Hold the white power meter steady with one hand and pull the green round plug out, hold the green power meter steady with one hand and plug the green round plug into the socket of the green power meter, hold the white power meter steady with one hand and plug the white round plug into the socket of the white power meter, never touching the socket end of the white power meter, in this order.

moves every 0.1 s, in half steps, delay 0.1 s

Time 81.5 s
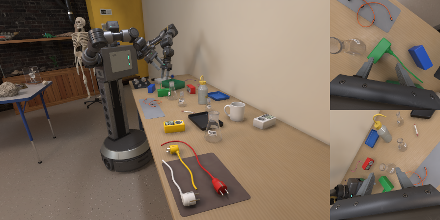C522 R480561601562578500456535417059e378504573 L486593643477597487451500587061e511500706

R500500500 B492501412
R498498500500502500500 B492501413
B492501414
B492501416
L500500502 B493501420
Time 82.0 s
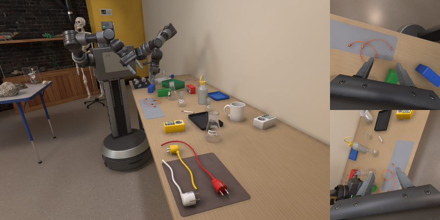C522 R441561576559578481432535435059e335504581 L459593615475597495480500598061e503500667

R500500502 B494501425
L502500501 B494501430
B494501435
B495501442
B496500449
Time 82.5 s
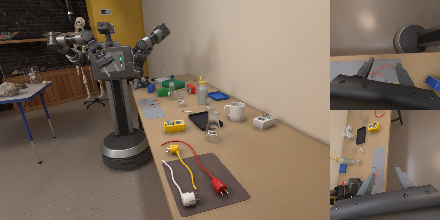C522 R404561566552578466418535455059e305504597 L432593598474597502505500600061e488500639

R502500501 B496500457
B497500465
R504500501500498500500 L502500501 B498500474
L502500501 B499500483
R504500499 L504500501500498500500 B499500492
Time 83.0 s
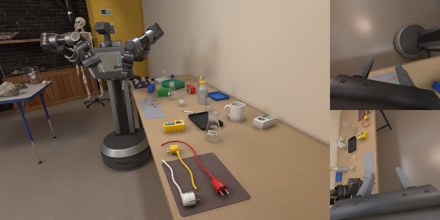C522 R385561564548578460413535465059e292504606 L417593593475597505518500598061e479500627

hold
hold
hold
hold
hold
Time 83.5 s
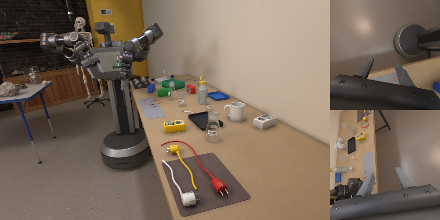C522 R385561564548578460413535466059e292504607 L416593593475597505518500598061e479500627

B502500500
B505500501
B510500502
B516500503
B521500504
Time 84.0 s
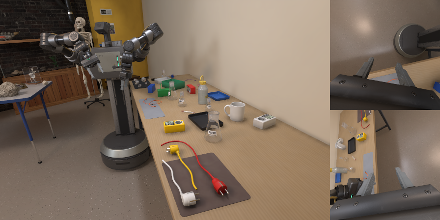C522 R385561562548578460413535465059e293504602 L417593590475597504518500598061e480500624

B526500505
B530500506
B535500507
B539500508
B544500510
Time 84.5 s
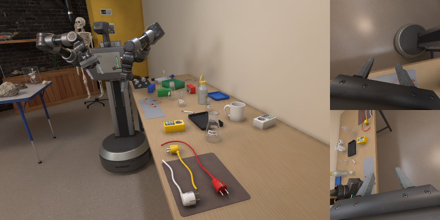C522 R390561547549578461414535463059e297504584 L421593577475597504515500599061e483500611

B548500511
B551501512
B556501513
B559501513
B563501512
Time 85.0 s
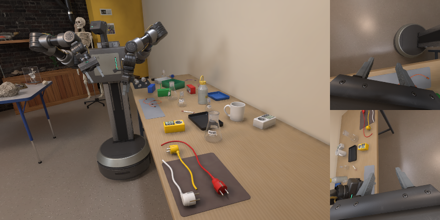C522 R400561519550578463416535459059e304504555 L429593550474597503511500599061e489500589

B565501514
B568501515
B571501516
B573501516
B574501516
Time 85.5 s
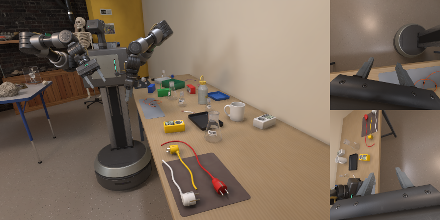C522 R412561489552578466418535455059e316504516 L440593522474597502506500600061e499500560

B576501517
B577501517
B579501518
B580501518
B580502518
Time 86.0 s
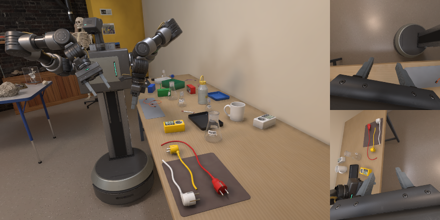C522 R429561453554578469421535450059e331504473 L455593487474597500500500600061e511500529

B581502518
B580502517
B579501516
B577501516
B576501517
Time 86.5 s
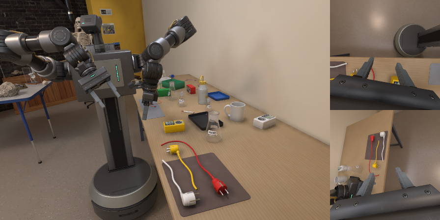C522 R449561416556578473424535446059e350504431 L473593452474597499493500600061e527500497

B575501517
B573501517
B572501516
B569501516
B567501515
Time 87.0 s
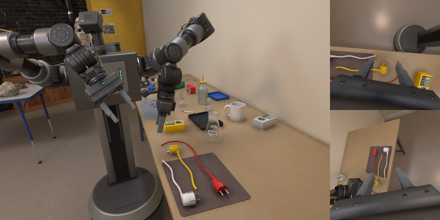C522 R469561384558578476427535441059e370504393 L491593420474597497487500599061e542500470

B563501514
B560501513
B557501512
B553501511
B549501510
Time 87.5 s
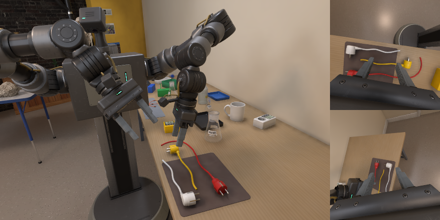C522 R488561358559578479430535438059e388504363 L508593396475597496483500598061e556500448

B545501510
B540501508
B536501507
B532500506
B528500505
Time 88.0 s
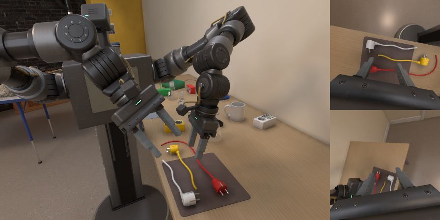C522 R502561341559578481433535435059e401504343 L520593379475597495479500598061e566500434

B522500504
B517500505
B512500504
B507500503
hold
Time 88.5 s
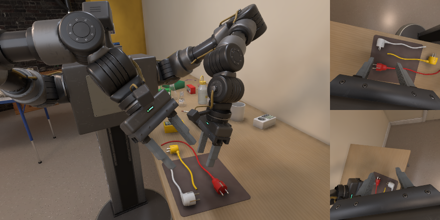C522 R507561333560578482433535434059e405504336 L525593371475597495478500598061e569500428

hold
hold
hold
hold
hold
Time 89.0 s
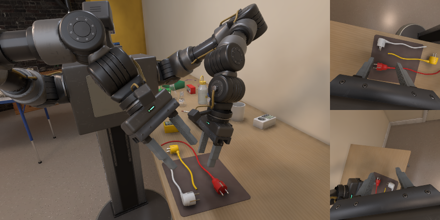C522 R507561333560578482433535434059e405504335 L525593372475597494478500598061e570500428

hold
L496506499
R502500500 L492516494
R503500495 L484530487
R504500493 L479544481
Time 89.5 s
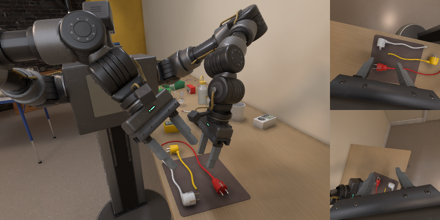C522 R508561333560578482434535434059e406504335 L524595371475597495478500598061e569502426

R504500493 L474554478
R505500495 L471558476
R505500495 L472556478
R503498495 L477550481
R503498495 L482536486
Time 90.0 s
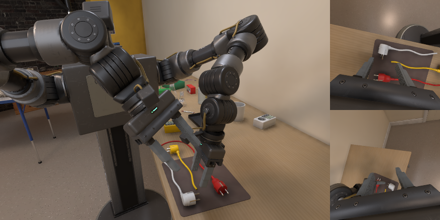C522 R509561331560578482433535434059e407505336 L518609365475597495478499598061e565512415

L487522491
L493510496
hold
hold
hold
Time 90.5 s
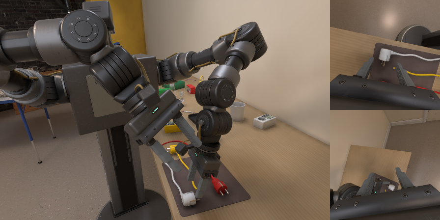C522 R509561331560578482433535434059e407505336 L516613364475597494478500598061e564514413

L500510498498500500496
R500500500 L497522497499500502500
L493538498
L491546496499500502500
L488542495e494526483
L491534496
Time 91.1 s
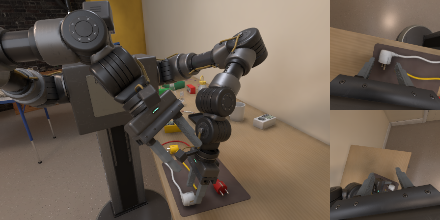C522 R509561331560578482433535434059e407505336 L514621363473596494478500598057e564521410

L494520500
L496510501
hold
hold
L500500500500500500460
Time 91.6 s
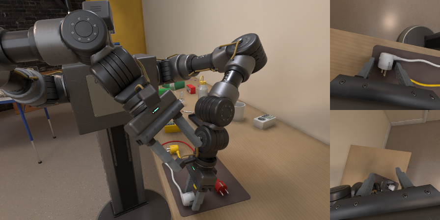C522 R509561331560578482433535434059e407505336 L513624362473596493478501598057e564522409

L500500500500500500460
L500500500500500500460
L500500500500500500460
L500500500500500500490
L500500500500500500490
L500500500500500500490
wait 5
L500488500
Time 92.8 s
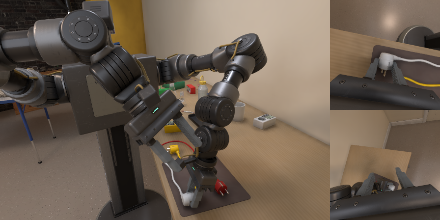C522 R509561331560578482433535434059e407505336 L513625362473596493478501598036e564522409

L500472500500500502500
R502496501 L501452496500498506500
R505488503 L504440493499496513500
R514480505 L512438483496492526500
R522474507 L517440471493488539500
